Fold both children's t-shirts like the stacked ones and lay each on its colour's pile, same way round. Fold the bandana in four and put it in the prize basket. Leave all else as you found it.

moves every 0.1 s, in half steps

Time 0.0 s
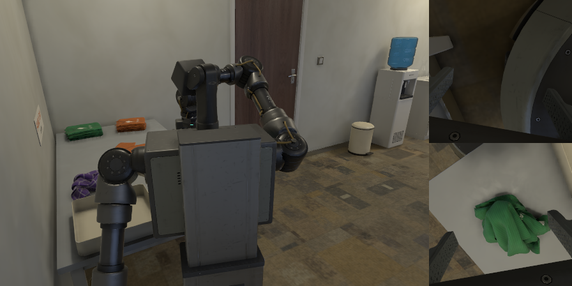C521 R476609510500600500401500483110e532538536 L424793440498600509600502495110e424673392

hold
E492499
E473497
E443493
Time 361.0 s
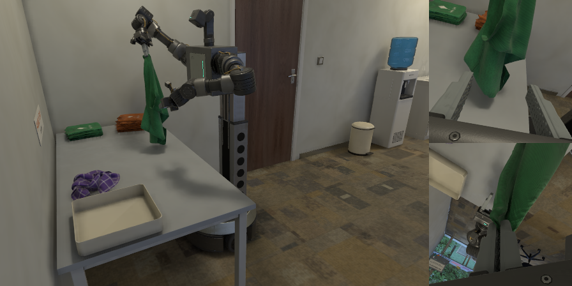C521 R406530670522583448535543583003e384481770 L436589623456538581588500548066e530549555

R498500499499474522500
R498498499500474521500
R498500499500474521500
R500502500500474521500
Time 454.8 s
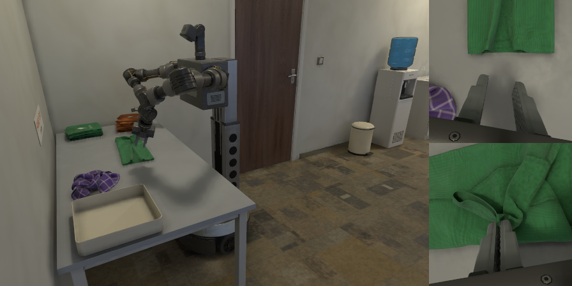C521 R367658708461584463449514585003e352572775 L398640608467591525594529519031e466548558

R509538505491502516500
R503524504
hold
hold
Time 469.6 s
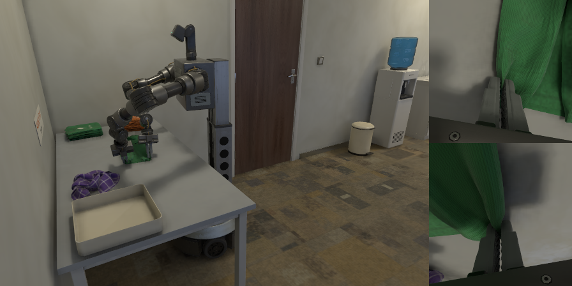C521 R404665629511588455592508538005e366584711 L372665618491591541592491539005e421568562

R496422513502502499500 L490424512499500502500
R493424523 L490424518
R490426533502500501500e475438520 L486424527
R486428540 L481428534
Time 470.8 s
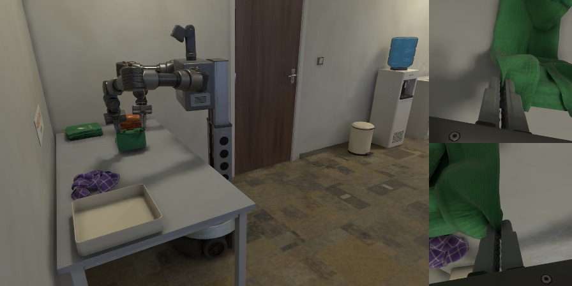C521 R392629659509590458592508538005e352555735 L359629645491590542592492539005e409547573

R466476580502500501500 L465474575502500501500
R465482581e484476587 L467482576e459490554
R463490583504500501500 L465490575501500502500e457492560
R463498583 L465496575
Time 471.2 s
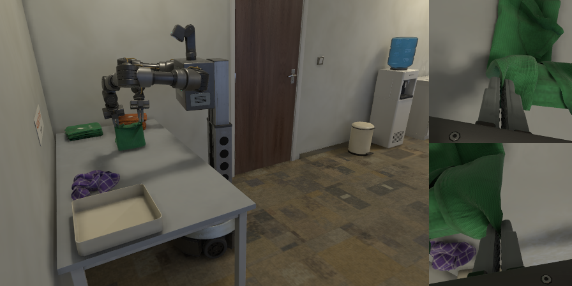C521 R386626675509591459592508538005e349550752 L352626660490590542592492538005e401545585

R465504583 L465504575
R463510581502500501500 L468510574
R466518578 L468518572
R468526572504500501500 L469524568
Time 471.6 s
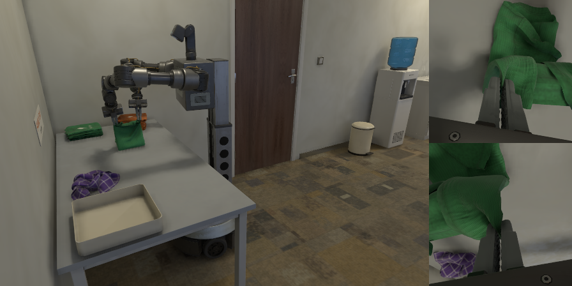C521 R379628691509591460592508538005e349552771 L346629674490590542592492538005e393547598

R471534569 L470534564502500501500
R472538565 L472538558
R473544561502500501500 L476546553e478528560
R475550555 L477548549e481528557
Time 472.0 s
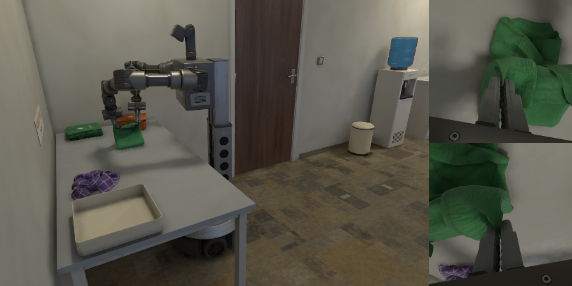C521 R373636703508592461592508538005e351558786 L341636686491590543592491538005e388553610

R479556548 L481554542
R481560542502500501500 L483560537501498502500
R486564533504500501500e510534528 L485564529
R488568526 L489568524
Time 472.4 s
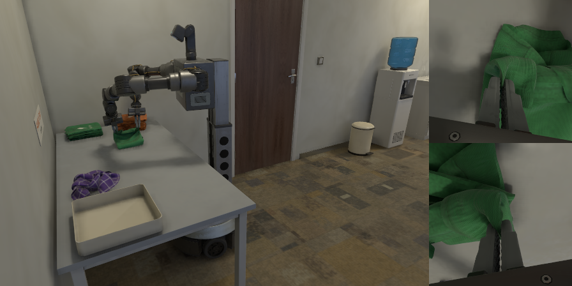C521 R370646710508592462592508538005e354566795 L338647692490589544592492539005e385562620

R492570519 L491568516
R497566511501502502500 L495566509
R500544506 L499544504
L500520500
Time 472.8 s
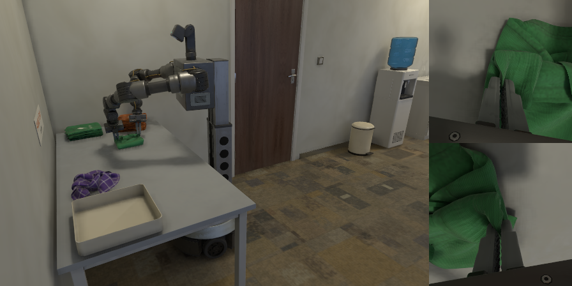C521 R369659713507593463592509538005e356575796 L337659695490589544592492539005e385571625

hold
hold
R500500500
hold
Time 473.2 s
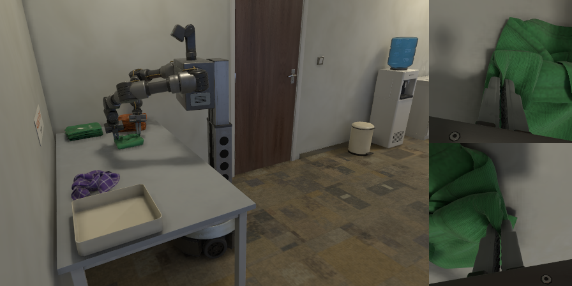C521 R369659713506593463592509538005e356575797 L337659695489589544592492539005e385571625

hold
hold
R506466485 L506466485
R513434470498498499500 L512432472500502500500
R516412461 L515408463498502499500e504426451
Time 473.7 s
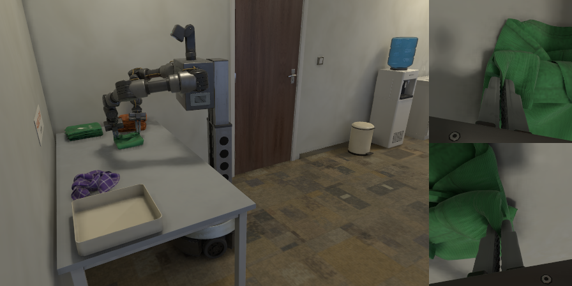C521 R370653711506592462592509538005e354571794 L338654693489589544592492539005e386567621

R518414460499498498500 L520410460
R519426458 L521422458
R519440456e482450447 L521438456
R520448454 L520448454
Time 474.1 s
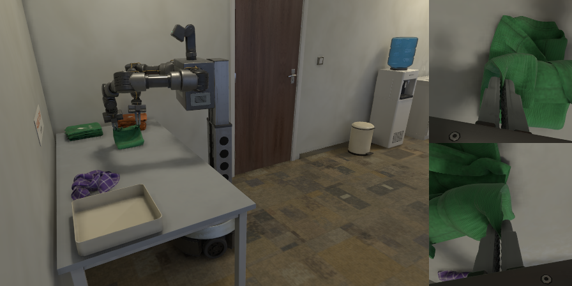C521 R373639703508592462592509539005e351561786 L341639685490590543592492538005e388555611

R521448452 L521448452
R524448453 L523448452
R525450451 L525448451
R528458442499500498500 L528454442
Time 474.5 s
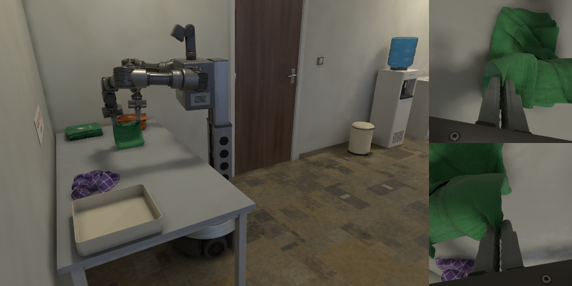C521 R378629693508592462592509539005e349552775 L346628675490590543592492538005e392548600

R532464428495500496500 L532464428499500498500e537464438
R537468419493500496500 L535470419497500497500
R537470419493498496500e504480422 L537472419
R533484431494498498500 L533484431
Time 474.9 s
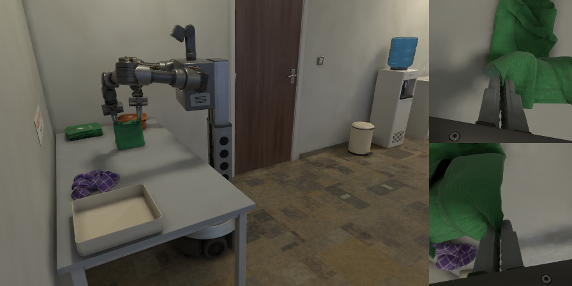C521 R384622678510590459592508539005e349548760 L352622660491590542592492539005e400542587

R528500442496500499500 L528500440
R526510447496500499500 L524512447
R519512456497500497500 L518514455
R501508496 L501510496498500499500
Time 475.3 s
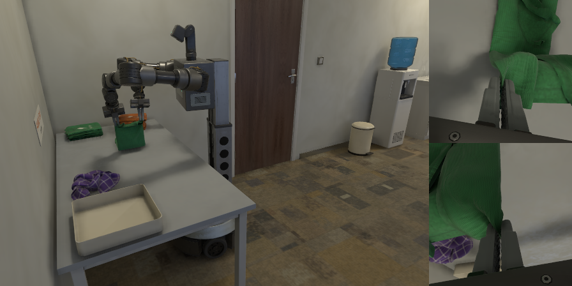C521 R388622668511589457592508539005e349550748 L356622651491590542592492538005e406543578

R481504544 L481504542496500499500
R467500576496500499500 L467498576494502498500
R464502585 L465500583493502496500e449488579
R466514578497500497500 L466512578495500496500
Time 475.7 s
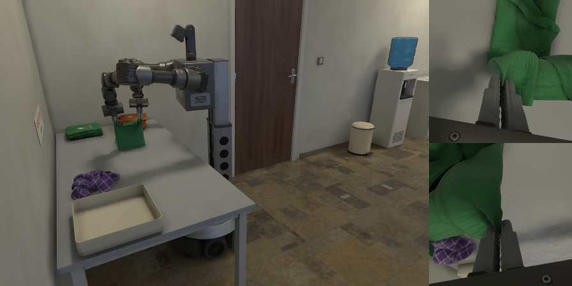C521 R385623676511589455592508539005e348552763 L353623658492591540592491538005e399542589

R469528568497500497500e505530602 L469528570496500499500
R470538566495500496500e510542607 L470538566496500499500
R469540568493500496500e519546606 L468540566496500499500
R471546562493500496500e522550594 L471544562494500498500e476512547
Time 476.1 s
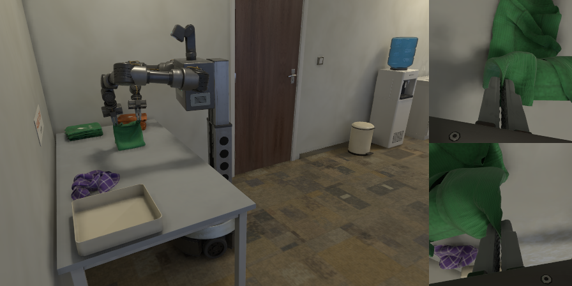C521 R378629691514586452592507539005e350559783 L346629674494593537592490538005e391545605

R478560554493500496500e523556578 L478560552494500498500e473538569
R481562542495500496500 L479560542494500498500
R483564537495500496500 L482564539496500499500
R486566531 L487566530496500499500
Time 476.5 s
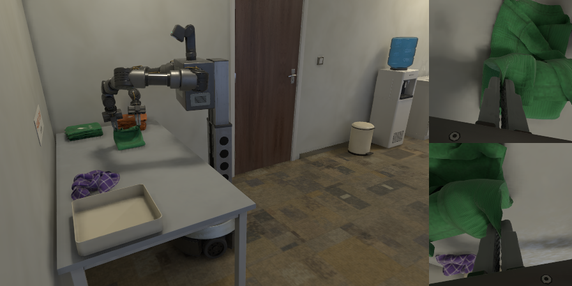C521 R374641701516584448592506539005e355570797 L342641683496594534592490538005e386553618

R491568524498500499500 L491568522
R495568517 L491568516
R494564513 L492564512498500501500
R496544507 L496542507
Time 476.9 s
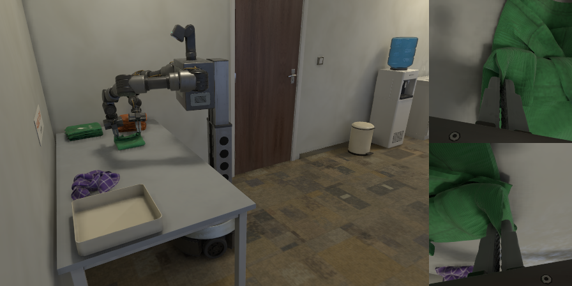C521 R372655705516583447592506539005e359579801 L340655687497595532592490538005e385563626

R499518504 L499516504
hold
hold
hold
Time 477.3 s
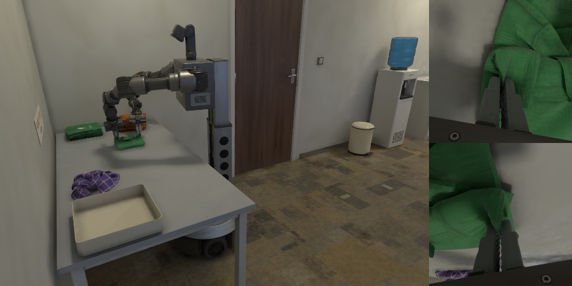C521 R372657706516583447592507538005e359581802 L340657688496595532592491538005e384565627

hold
hold
hold
hold
hold
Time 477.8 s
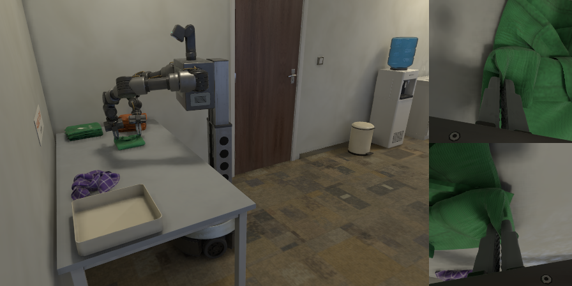C521 R372657706516583447592507538005e359581802 L340657688496595532592491538005e384565627

hold
R500502500500500500515 L498502499501500498515
R500504500 L498506499
R500508500 L500508500
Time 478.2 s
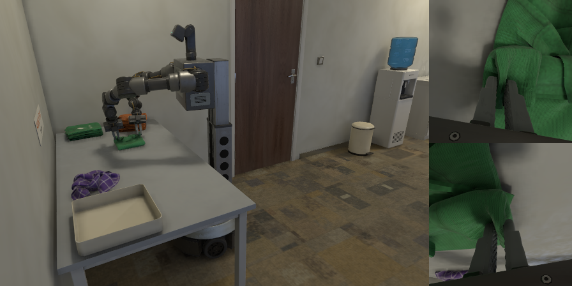C521 R372658706516583447592507538018e359581801 L340658688497595532592490538018e384565628

R500504500499500502514 L501504498500498500513
R496488505 L501486498
R494466513501500502504 L503468497503500503504
R488450519505496504500e493450504 L509454490506504508500
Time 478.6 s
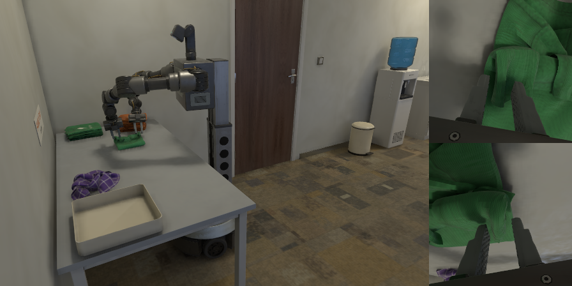C521 R371654707515584447592508539029e359579803 L340654687496594533592491539028e385564626

R484442520509492505500 L519452479508508515500
R482438520510490507500e493460496 L524450470509510517500e518462420
R480442517510488507507e492446498 L526454468509512519507
R475460507508482509500e487450481 L532468470503518520500
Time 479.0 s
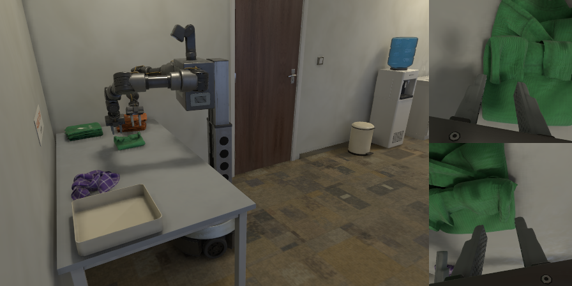C521 R367643711515588454588509546036e358569803 L345645682487591539595500532035e387557611

R468480497505474510500e483460468 L540486472498524522500
R467494486503468509500e485482466 L544498471493528523500
R465496483502468509500e484484464 L542498471491530522500
R465496483502468509500 L542498471491530522500
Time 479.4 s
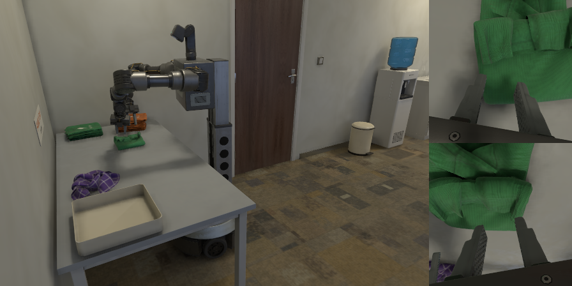C521 R361641709518590459576513563036e355563797 L353644676480591538598516513035e391553601

R465494485501468511500 L544496471491528522500
R465496485501468511500 L547498470489528522500
R465496483502468509500 L544498471489528522500
R465496483502468509500 L542498471489528522500
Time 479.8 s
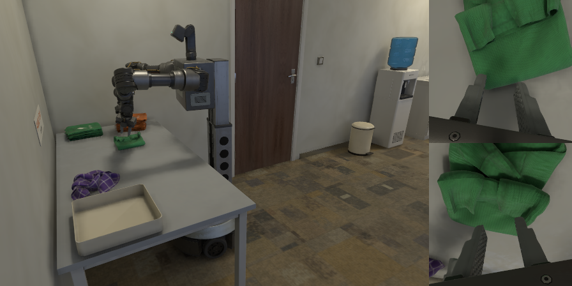C521 R355640706520591464562517577036e352560790 L360643671474589536595530495035e395551594

R467494484502468509500 L544500471489528522500
R465494485502468509500 L544498471487528521500
R467496484500468506504 L543498475487528521504
R476500476502468507500 L534500489484528518500
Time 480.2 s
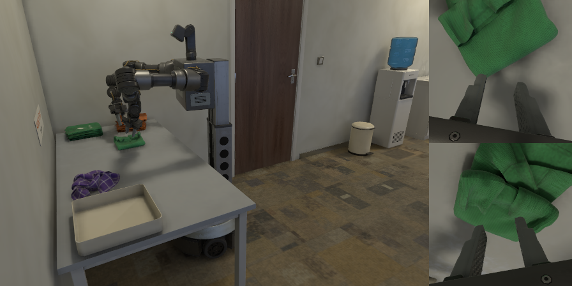C521 R347639703524592470540519590040e350557781 L370643665466588535586544472036e398550588

R486504469503470509500 L525504506481526513500
R491508462503472509500 L520506518480524511500e472482552
R492510462504472507500 L518508518478522510500
R492508462504470507500 L518506518478524510500
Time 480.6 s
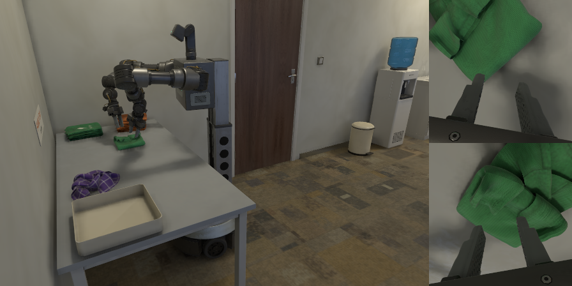C521 R345641696524594477520518596040e348555768 L374644668465589528576545453039e395547595

R492508462504470507500 L520506516479524508500
R493506460504472507500 L520506516479524508500
R492508462505472506500 L520506518479524508500
R492508462505470506500 L519506520479526508500
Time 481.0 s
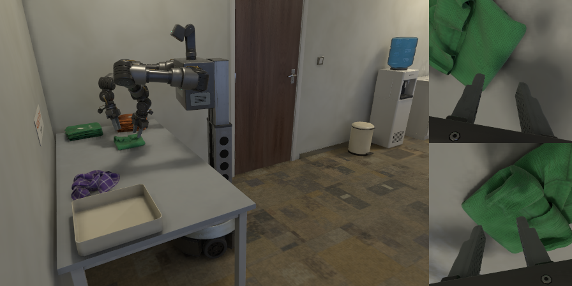C521 R343643688524596485500516599040e348553754 L378645671463591521563541434039e390545606

R492508462505470506500 L519506520479526508500
R493508460505470506500 L520506518477524506500
R495510461505472506500 L520508518477522506500
R509522463510474507500 L511516518477520501500e487490584
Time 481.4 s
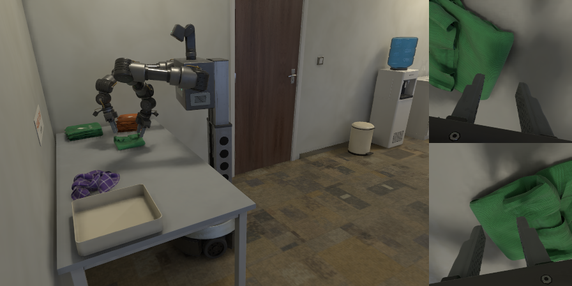C521 R342644680523597493479512597040e351552739 L381647675462592514550533420039e387542621

R524534463516478509500 L501526519476516497500e490502576
R535542460520480510500 L494532519475512493500e491518566
R535540460519482512500 L494532519478512491500e491538552
R536542463520480510500 L496534520478512491500e491550543
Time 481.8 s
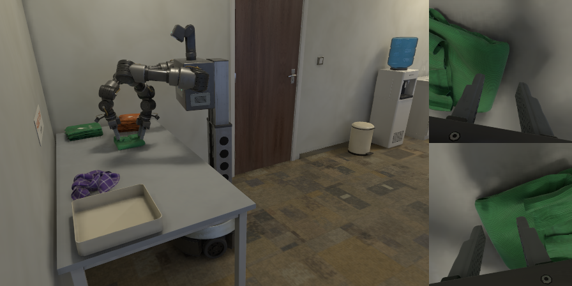C521 R348652673516598508466498594040e357555721 L380653678467594502543517411039e385546634

R533538466518482510500 L496530520477512493500e494548542
R521526477513488506500 L498520514485508495500e497536532
R509510490 L498508506
hold
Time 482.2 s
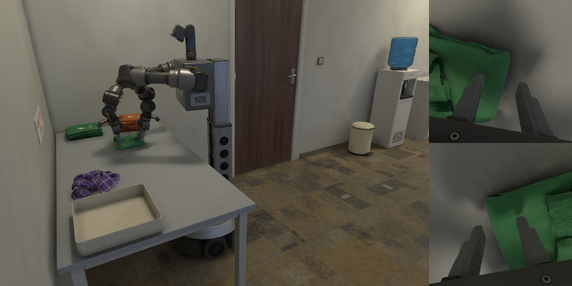C521 R352657669513598517459490591040e364559708 L380657681470595495539508408039e384553640

hold
hold
R497538497498496499500 L497538510501496498500e497556495
R495570494498494499500 L495570517501492496500e497588497
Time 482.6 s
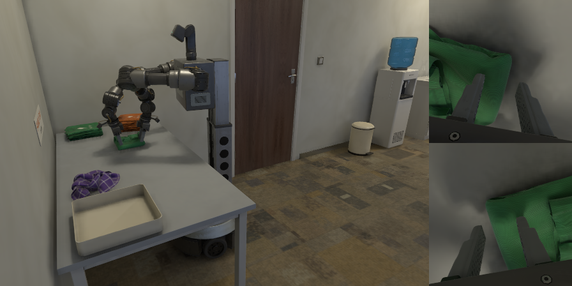C521 R352661669512598516458491590040e365560708 L380661682471595495540508409039e384555639

R497566497 L496564513501492496500
R494528498500498500500 L497526503
hold
hold
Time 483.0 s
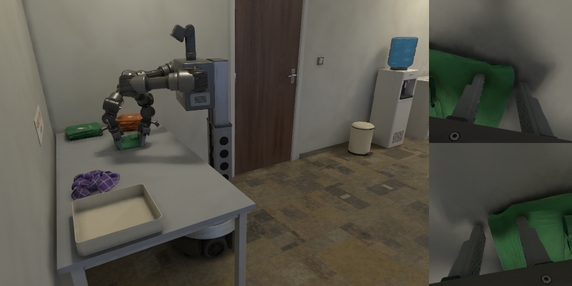C521 R351667668513598516456491590040e367567705 L379666683472596495543508410039e384565639

hold
hold
hold
hold
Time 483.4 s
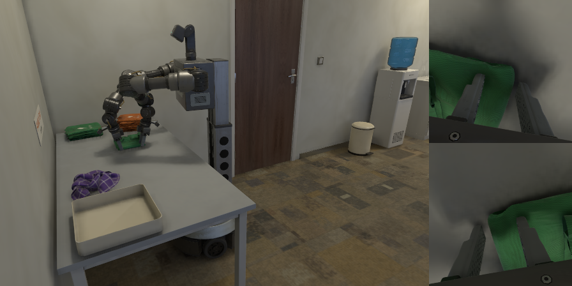C521 R351667668513598516456491590040e367567706 L379666683472596495543508410039e384565640

R499500502
hold
hold
hold
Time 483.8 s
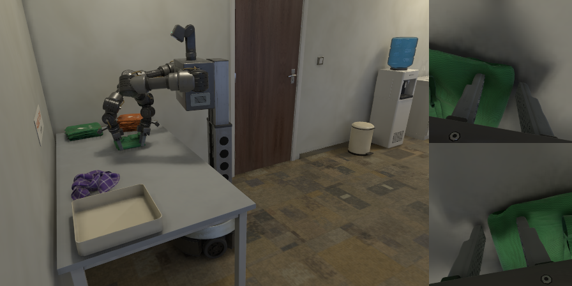C521 R351667669513598516456491590040e367567706 L379666683472596495543508410039e384565640

hold
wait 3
R500502500 L500502500
R502504501
R502506501 L498504499
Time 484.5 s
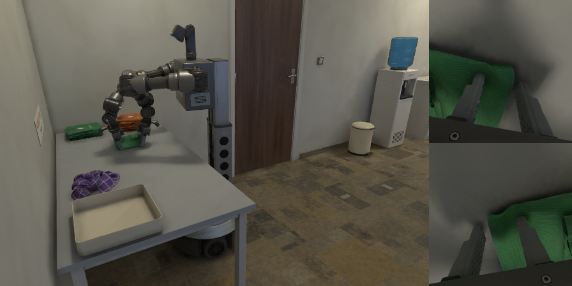C521 R351667669513598516456491590040e367567706 L379667683472596495543508410039e384565639

R502506501
R500506500
R500506500 L500504500
hold
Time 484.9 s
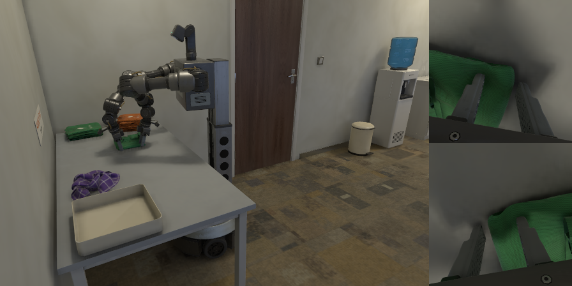C521 R351668669512598516456490590040e367568705 L379667683472596495543508410039e384565639

hold
R499506502500500500495 L498504501500500500495
hold
R499506504500500500490 L498504501500500500491
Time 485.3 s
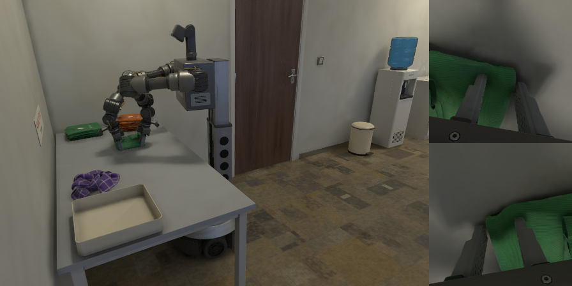C521 R351668669512598517457490589035e367568705 L379667683471596495543508410034e384565639

R499506502499500498500 L499504502
R499506502499500498495 L499504502499500498495
R499506504 L497504503
R499506502498500499495 L497506503498500499494
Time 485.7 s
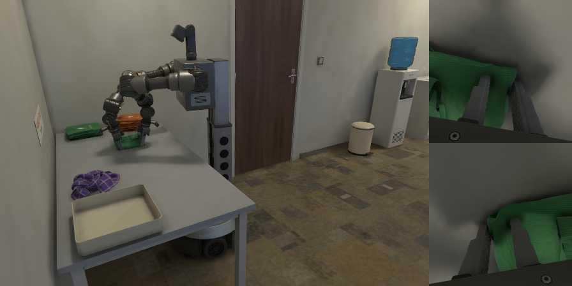C521 R351668670512598517457490589021e366568706 L379667684472596495543508410021e384565640

R499506504
R499506502500500500494 L498506501500500500495
R498506501 L498504501
R498506501501500498492 L497506503501500498491
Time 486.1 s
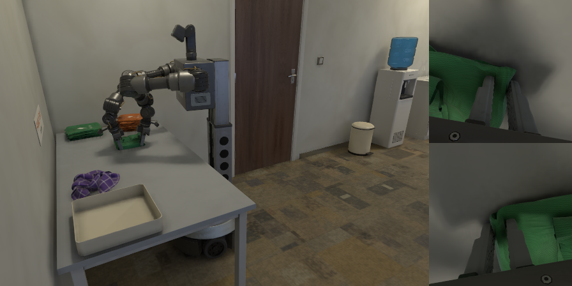C521 R351668670512598517457490590016e366568706 L378667684471596495543508410017e384565640

R497506503499500498492 L497506503500500500491
R498508506498500499495 L496506505500500500495
R499508504500500500495 L499506504500502500495
R498506501500500500500
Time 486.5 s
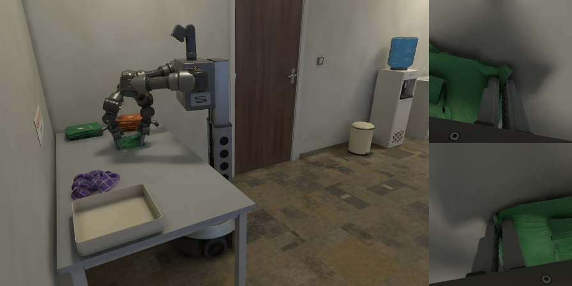C521 R350668670512598516456491590007e366567707 L378667684471596495543508410006e384565641

R498506501
L499504502
hold
L498506501
hold
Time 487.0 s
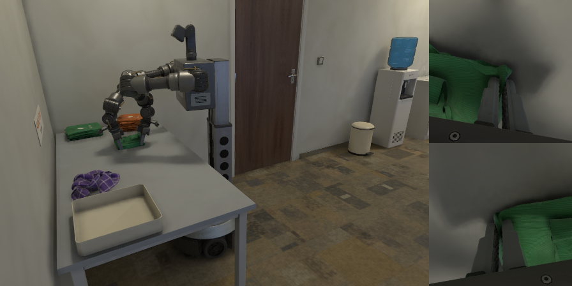C521 R350668670512598516456491590007e366567707 L378667684471596495543508410006e384565641

hold
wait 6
R496486505498498499500 L498486506502500501500
R493466508496498499500 L495466509506498502500
R492450512494498498500 L494452513507498504500
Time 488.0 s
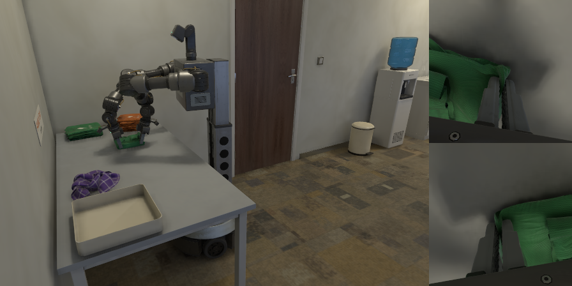C521 R350665671513598516456492589006e364565709 L378664685471596496543509410006e384563640

R495446511494498498500 L495450511507500504500
R495446511494498498500 L497450510507500504500
R493446510494498498500 L495448511507500504500
R492446514494500498500 L494448515509500505500
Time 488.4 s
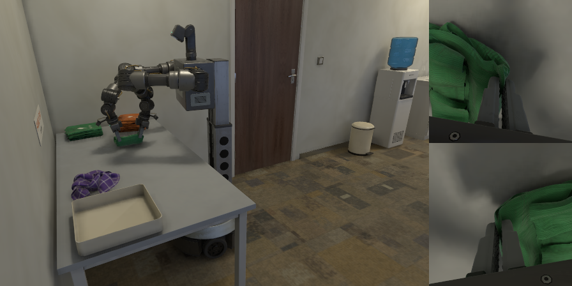C521 R349654673513598512454496589006e360556716 L377654687468595501543515411006e384556638

R489444517494500498500 L490446520509502505500
R487444523495502496500 L489444522509502505500
R487442521495502496500 L489442524509502505500e505454497
R489442524494502498500 L489442524509502505500
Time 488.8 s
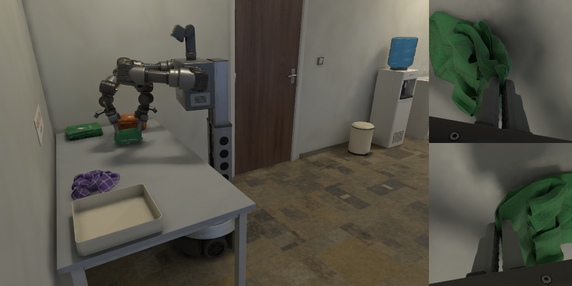C521 R346643677515599508455500589006e356548724 L375643691465594507541522412006e385548636

R489442522494500498500 L489442524509502505500
R487444523494500498500 L489444522509502505500
R487444523495502496500 L489444524509502505500
R484438525494502498500 L487440523508504507500
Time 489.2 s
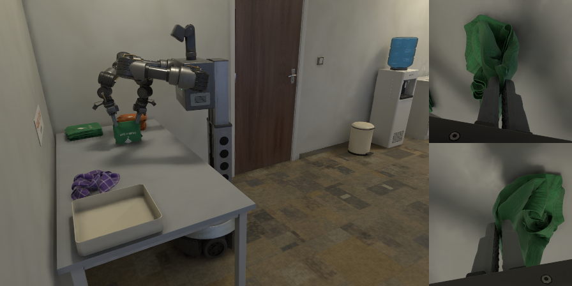C521 R344632682516599504456504590006e354540733 L372632696462592513540528413006e386540635

R482434526494502500500 L484436526507504506500
R479432527494502500500 L481432528508502507500
R479432529494502500500 L479432527508502507500
R479432529494502500500 L479432527508502507500
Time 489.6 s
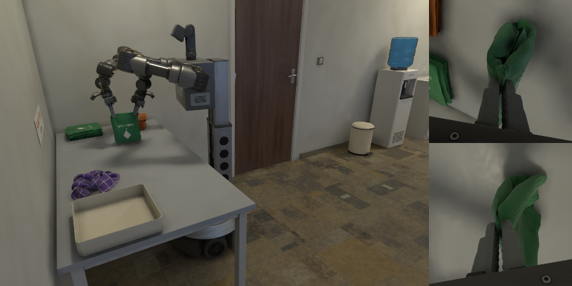C521 R340619687516599499457508590006e354532742 L369619701459589518537534414006e388533634

R479434527494504500500 L480432523506504508500
R479430521495508503500e514448529 L481428515503508509500
R476426516496514505500e523438520 L482426503501514511500e520452477
R474422509498518508500e525440514 L483424495501516511500e522452467
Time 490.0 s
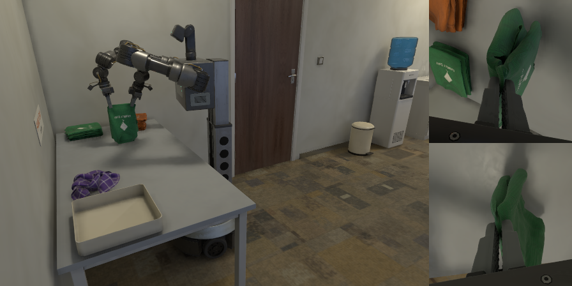C521 R336605692514599495461510592006e357522748 L365605704455586523530538413006e391524632

R475428507498518508500e519454514 L483428489500516513500
R477450508500522508500 L484450485498518512500
R479478508500524508500 L484478483494520513500
R479494506497526510500 L483494478490522514500
